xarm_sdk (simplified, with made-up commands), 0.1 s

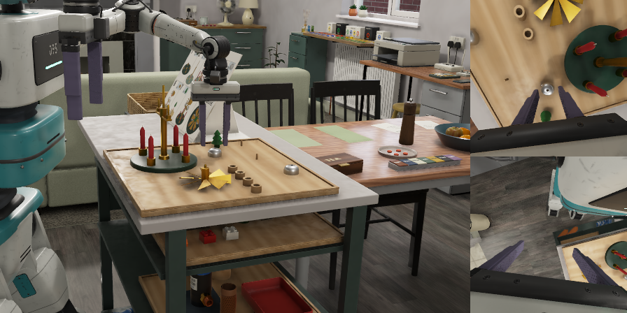R 259 -160 1124, 0 0 -100, 0 100 0, 128. L 462 364 917, 0 0 -100, -98 -20 0, 51. Camera 568 -1217 1357, -3 96 -29, 100 4 3
right.set_servo_cartesian([259.2, -159.8, 1123.6, 179.9, 0.1, 180.0])
right.set_gripper_position(850)
left.set_servo_cartesian([462.4, 364.1, 917.1, 180.0, -0.2, -78.2])
left.set_gripper_position(337)

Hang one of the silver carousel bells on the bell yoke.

right.set_servo_cartesian([259.4, -159.9, 1123.5, 179.9, 0.0, 179.9])
left.set_servo_cartesian([465.5, 364.4, 901.5, 180.0, -0.2, -78.2])
